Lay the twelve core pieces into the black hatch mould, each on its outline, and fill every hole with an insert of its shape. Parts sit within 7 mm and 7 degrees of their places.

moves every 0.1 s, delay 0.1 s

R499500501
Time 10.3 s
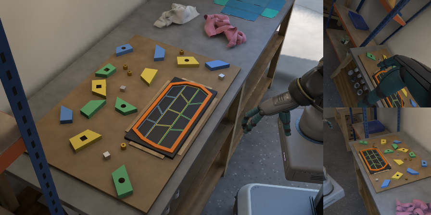C543 R564663402500600500401500512081t513490603i518589604m503590605e633635465

Rm500499500
Ri498500500m500484499
Ri496500500m500463488
R500499502i496500500m501453468
Ri497500500m502464463
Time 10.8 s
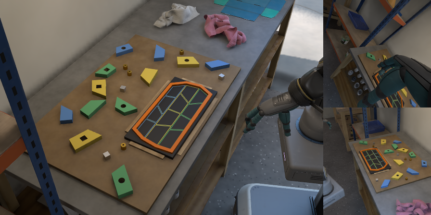C543 R564663402500600500401500512069t513490603i514589604m504553593e633635465

Rm501484473
Rm501496488
Rm500498494
Rm500500496
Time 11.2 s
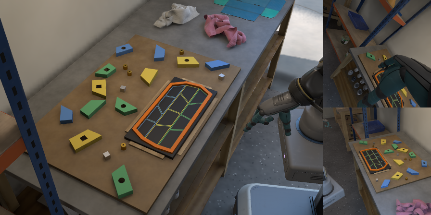C543 R564663402500600500401500512061t513489603i513589604m505537566e633635465

R498502504500501500500t500506501i500495501m500500497
R497506508500502500500t500511501i500489501
R494513517500505500500t500512501i500488501
R491520526500507500500t500512500i500488500
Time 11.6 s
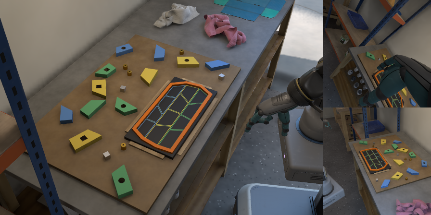C543 R564665404500600500401500514046t513499605i513578605m505537563e633635466

R487528536500510500500t500504500i500496500
R485535543500512500500t500508500i500492500m500500498
R483539547500514500500t500501500i500499500m500500499
R483540549500514500500t500505500i500495500
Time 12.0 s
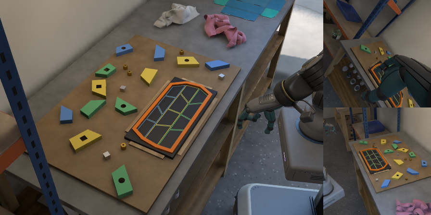C543 R559676417500600500404500528034t513507605i513570605m505537561e636634472

R483540550500514500500t500501500i500501500m500500501
R483540550500514500500t500502500i500497500
R483540549500514500500t500499500i500501500
R483540549500514500500t500499500
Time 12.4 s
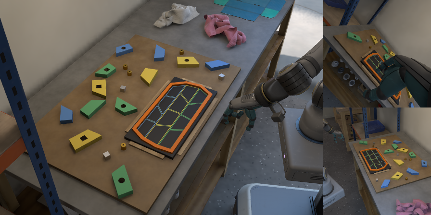C543 R553690434500600500410500543032t513508605i513569605m505537562e638634475

R483541549500514500500
R483541549500514500500
R483541549500515500500
R483540549500515500500
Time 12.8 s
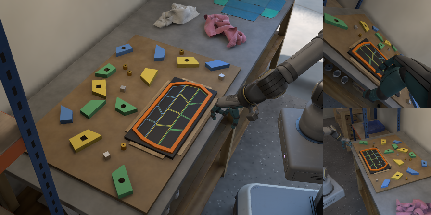C543 R547705451500600500419500558033t513508605i513570605m505537562e636634474

R483539548500514500500
R483538547500513500500
R486534541500512500500
R488528534500510500500
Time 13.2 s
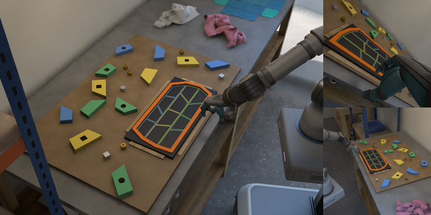C543 R542718467500600500429500571033t513508605i513570605m505537562e629635471

R491520525500507501500
R494512516500504500500
R497506509
R499502504500501500500
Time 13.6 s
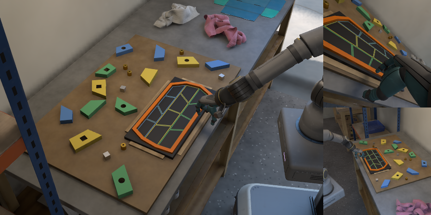C543 R539724474500600500434500575033t513508605i513570605m505537562e624636470

hold
hold
hold
B500499499
B500492490
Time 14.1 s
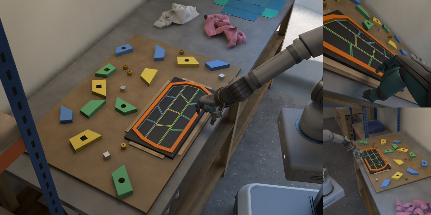C543 R539724474500600500435500576033t513508605i513570605m505537562e624636470

B501479474
B501464456
B501452442
B500444432
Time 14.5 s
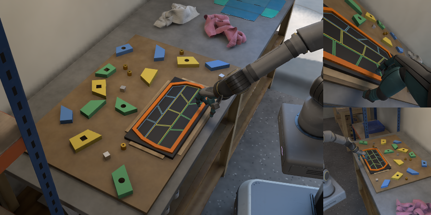C543 R541724493500600500441500581033t513508605i513570605m505537562e625636485

B499440427
B499440427
B499444432
B500453442
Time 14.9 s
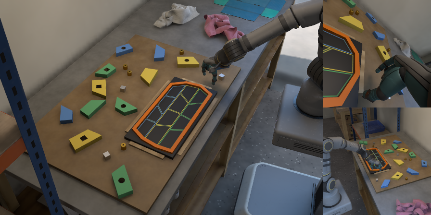C543 R551724539500600500459500591033t513508605i513570605m505537562e632636514

B500465457
B501480475
hold
hold
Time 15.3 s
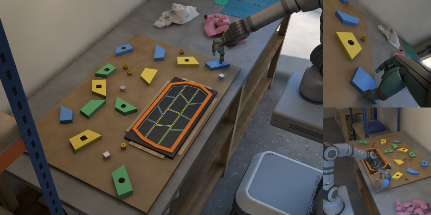C543 R560724563500600499468500595033t513508605i513570605m505537562e637636526

hold
hold
hold
R500504501
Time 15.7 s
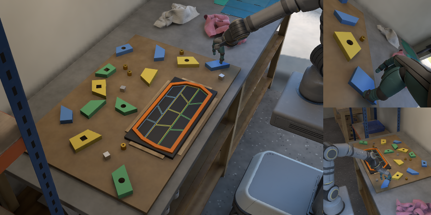C543 R559724562500600500468500595033t513508605i513570605m505537562e636636525

R500508501
R500513501
R499514501
R499514501500499500500
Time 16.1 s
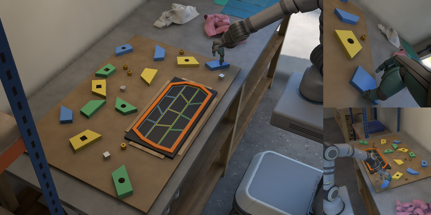C543 R559727562500600500468500595033t513508605i513570605m505537562e634637525

R499513501
R500510501
R500507501
R500504501
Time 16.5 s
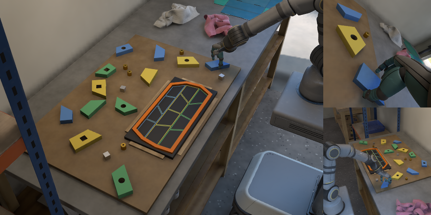C543 R559731562500600500467500595033t513508605i513570605m505537562e632638525

hold
hold
Rt500503500i500497500
Rt500505500i500495500
hold
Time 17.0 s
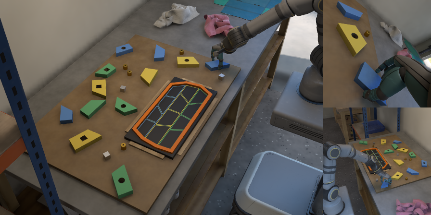C543 R559732562500600500468500595030t513510605i513568605m505537562e632638525

Rt500504500i500495500
Rt500504500i500495500
Rt500504500i500495500
Rt500503500i500498500
Rt500507499i500494499m500500498
R500499500t501510498i501491498m500500497
R500494500
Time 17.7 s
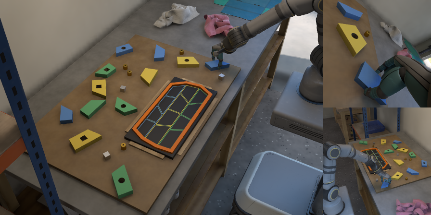C543 R559732562500600500468500595024t513513605i513564605m505537561e632638525

R500488500t500511498i501489498m500500497
R500479501
R500472501m500500497
R496468497500498500500
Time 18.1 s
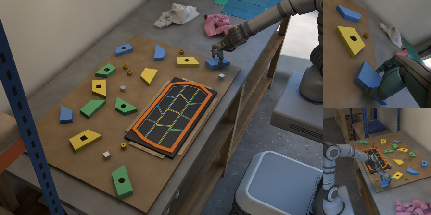C543 R559727562500600500467500595024t513514604i513563605m505537558e635637525

R491470492500496500500
R482478483500491500500t501511499m500500498
R473486475500487500500
R464494465500483500500
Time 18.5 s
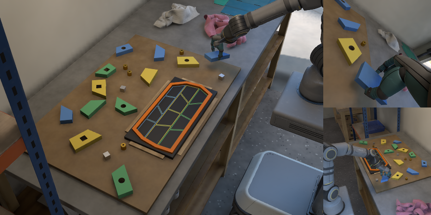C543 R555718558500600500462500592024t513514604i513563605m505537556e637636525

R458497460500481500500m500500498
R455499457499479500500
R455500456499478500500
R455502456499478500500m500501499
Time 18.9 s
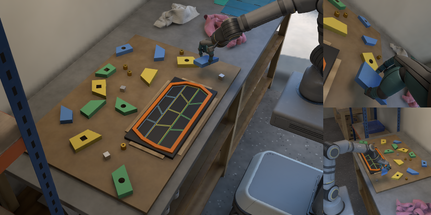C543 R541716544500600500441500581024t513514605i513563605m505537553e629639522

R455503456500478501500
R456505458500479501500
R459507460500480501500
R465509466499483501500
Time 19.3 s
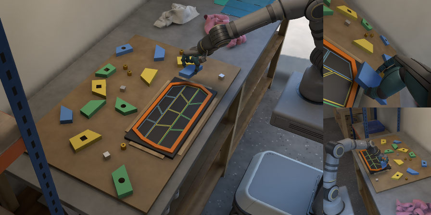C543 R525718529501600500422500563024t513514605i513563605m505538553e619644520

R472509473499486500500
R481508483499491501500
R488505490500494501500
hold
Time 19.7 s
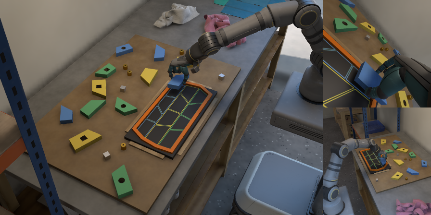C543 R516721520500600500414501550024t513514605i513563605m505538553e613648519

hold
R500500501
hold
hold
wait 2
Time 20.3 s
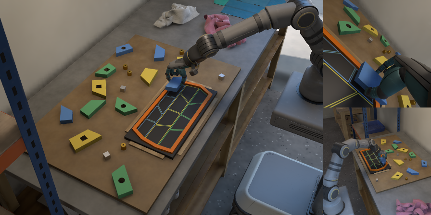C543 R515722519500600500413500549024t513514605i513563605m505538553e613649518

R501499502
hold
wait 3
R500502500
R500504499
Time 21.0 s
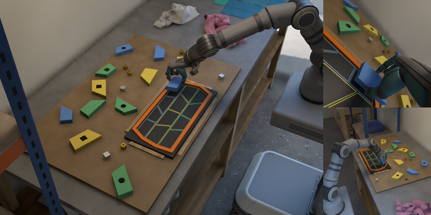C543 R515722519500600500413500549024t513514605i513563605m505538553e613649519

R500508499
R501509500
R501511501
R501510501499500499500
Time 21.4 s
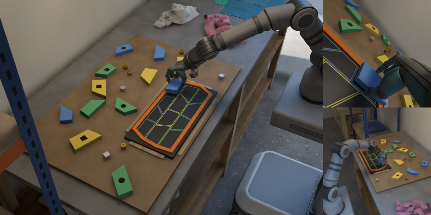C543 R515725518500600500413500549024t513514605i513563605m505538553e612649518

R500508502
R499506502t501508499i501492499
R499504503t500503500i500497500
R499503502t500499500i500501500
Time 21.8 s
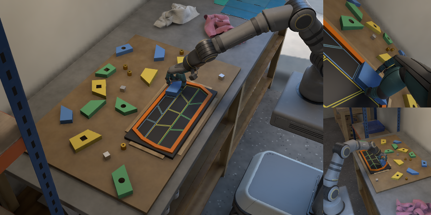C543 R515727519501600499413501549025t513514605i513564605m505538553e611650518

Rt500499500i500501500
Rt500498500i500502500
Rt500498500i500502500
Rt500496500i500503500
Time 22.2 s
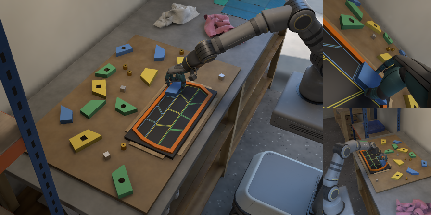C543 R515728519501600499413501549028t513511605i513566605m505538553e611651518

Rt500497500i500503500m500499502
Rm500499506
R500496501m500498506
R500491502t500499500i500502500m500499506
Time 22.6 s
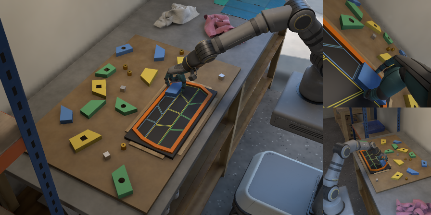C543 R515728519501600499413501549031t513509605i513569605m505536558e611651518

R498485507499501501500i500502500m500500504
R495481514497503502500m500501503
R489480526495506504500
R484481538492509505500
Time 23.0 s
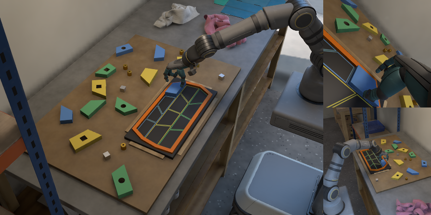C543 R513722523499600496414501551033t512508605i513570605m505536562e612650520

R479486550489512507500
R477491558488514509500
R475496562487516511500
R474499563488516511500
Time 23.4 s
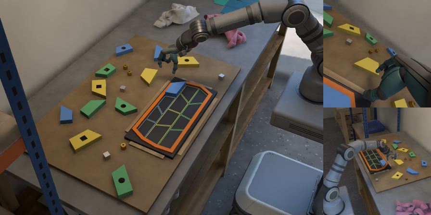C543 R505718540488598484423501564033t513508605i513571605m505537562e608652528

R474501563488516512500
R474504562489516512500
R475506560490515513500
R477509556491515513500
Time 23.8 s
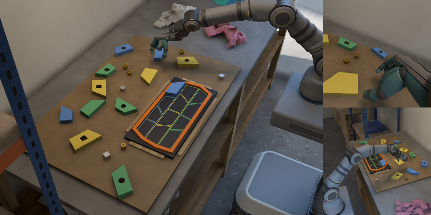C543 R495719561471592475437501578033t513508605i513571605m505537562e603661538

R480509548493512511500
R485510539494510509500
R490508526496507506500
R494506516498505505500
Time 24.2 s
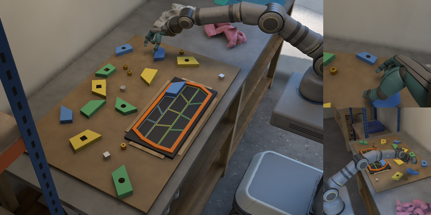C543 R489722576457586472447501585033t513508605i513571605m505537562e598670544

R497502507
hold
R500500501500500500500
hold
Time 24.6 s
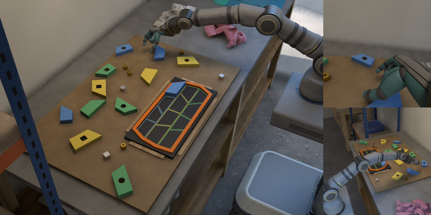C543 R488723578454585473449500586033t513508605i513571605m505537562e598671545

hold
B501500500
B510500500
B525500500
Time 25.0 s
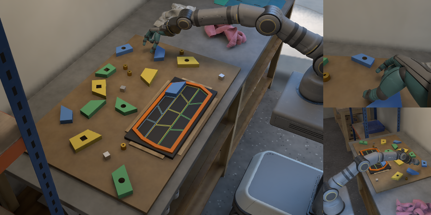C543 R487723578454585473449500586033t513508605i513571605m505537562e597671545

B541500500
B550500500
B551499500
B542499500
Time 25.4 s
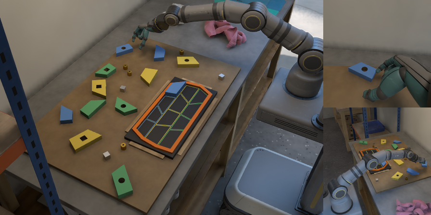C543 R471723587455585473449500586033t513508605i513571605m505537562e581671554

B527500500
hold
hold
hold
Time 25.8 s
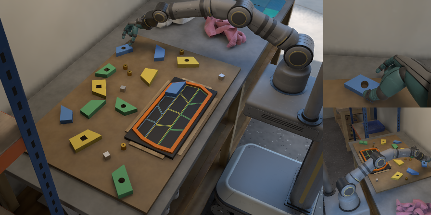C543 R465723590455585473449500586033t513508605i513571605m505537562e575671557

hold
hold
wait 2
R498503499
R496508498
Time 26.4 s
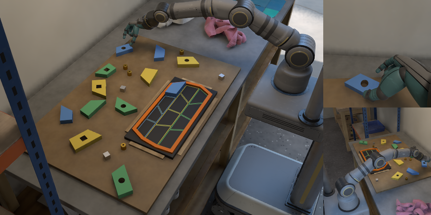C543 R465723591455585473449500586033t513508605i513571605m505537562e575672557

R494513497
R493514497
R492515497
R493513497
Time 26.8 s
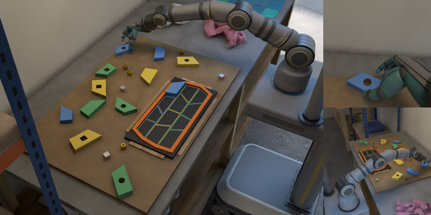C543 R463727589455585473449500586033t513508605i513571605m505537562e573676557

R494510498
R496507499
hold
hold
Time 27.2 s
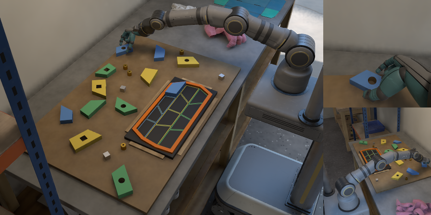C543 R461731589455585473449500586033t513508605i513571605m505537562e572680557

hold
Rt500502500i500497500
Rt500505500i500495500
Ri500495500
Rt500504500i500495500
Rt500504500i500495500
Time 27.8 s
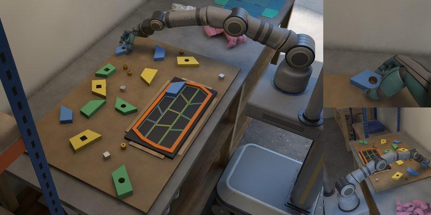C543 R461731588455585473449500586026t513512605i513565605m505537562e572680557

Rt500504500i500495500
Ri500497500
Rt501507499i501493499m500500498
R501498500t501510498i501491498m500500497
R501494500
R501487500t500512498i501489498m500500497
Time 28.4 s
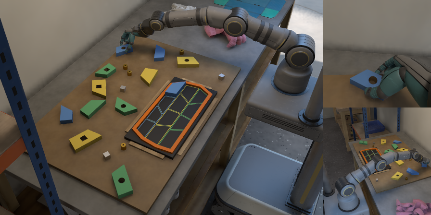C543 R461731588455585473449500586024t513514604i513563605m505537559e572680557

R500478501
R500471500m500500497
R502469495500499500500
R505470487500498500500
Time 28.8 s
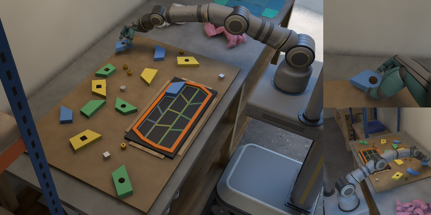C543 R461723588455585473449500586023t512514604i513563605m505537556e573677556

R507477475500497500500m500500498
R509485463500495500500
R512493451500494500500
R514497443500492500500t501511499m500501498
